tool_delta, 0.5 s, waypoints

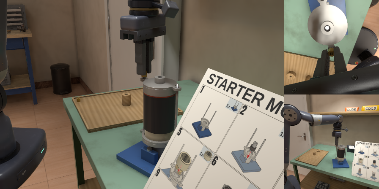R 3 165 612, 0 100 0, -59 0 -81, 12. Camera 394, 0 35 94, 100 1 0

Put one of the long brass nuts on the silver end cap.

R500499501500500609488
